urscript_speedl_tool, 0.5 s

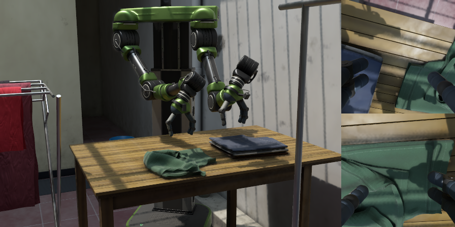R 41 406 1729, 0 100 0, 92 0 39, 76, tips 0 -47 145, 12 46 147, -12 46 147. L 257 335 1618, 0 100 0, -86 0 -51, 76, tips 0 47 145, 12 -46 147, -12 -46 147. Base. Camera 1328, 0 18 98, 100 1 0

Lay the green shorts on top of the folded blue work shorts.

speedl(in_tool([0.023, 0.070, 0.052, 0.03, 0.01, 0.07]), a=5) # right
rq_move(99) # right
set_thumb([0.000, 0.000, 0.000]) # right
set_index([0.000, 0.000, 0.000]) # right
set_middle([0.000, 0.000, 0.000]) # right
speedl(in_tool([0.010, -0.087, 0.038, 0.01, 0.00, -0.07]), a=5) # left
rq_move(101) # left
set_thumb([0.000, 0.000, 0.000]) # left
set_index([0.000, 0.000, 0.000]) # left
set_middle([0.000, 0.000, 0.000]) # left
set_base([0.000, 0.000, 0.000])
